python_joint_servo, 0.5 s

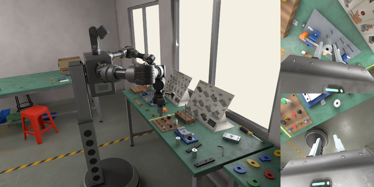R joints 116 70 -122 131 -79 2 -22, 364 -432 217, 0 0 -100, -17 -98 0, 41. L joints 93 31 -117 69 -67 12 -23, 614 343 134, 0 0 -100, 47 -88 0, 29. Torso joints 810. Base. Camera -83 -1491 810, 27 89 -36, 95 -31 -7
right.servo_j([2.027, 1.225, -2.137, 2.280, -1.372, 0.029, -0.381])
right.gripper.move(0.041)
left.servo_j([1.627, 0.538, -2.039, 1.200, -1.177, 0.204, -0.393])
left.gripper.move(0.029)
torso.move(0.810)
base.move(0.000, 0.000, 0.000)

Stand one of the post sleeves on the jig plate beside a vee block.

right.servo_j([2.028, 1.226, -2.137, 2.281, -1.373, 0.029, -0.380])
left.servo_j([1.510, 0.502, -2.052, 1.099, -1.088, 0.179, -0.430])
left.gripper.move(0.000)
